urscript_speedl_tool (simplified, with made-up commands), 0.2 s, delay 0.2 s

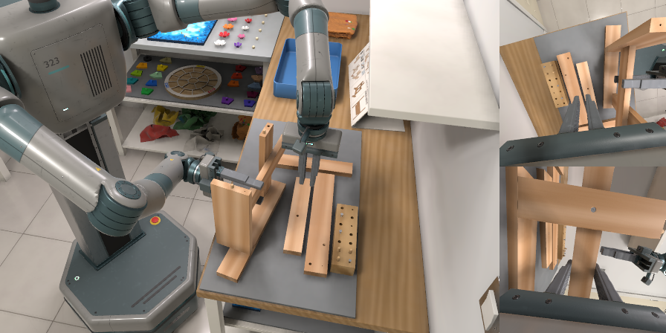R 15 869 769, 91 0 -41, 0 -100 0, 50. L 139 791 744, 3 100 6, -96 1 29, 15. Base. Camera 1818, -1 71 71, 100 1 0

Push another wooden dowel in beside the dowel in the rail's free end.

right: speedl(in_tool([0.000, 0.000, 0.000, 0.00, 0.00, 0.00]), a=5)
right: rq_move(176)
left: speedl(in_tool([0.099, -0.153, 0.141, -0.03, 0.07, -0.12]), a=5)
left: rq_move(225)
set_base([0.000, 0.000, 0.00])
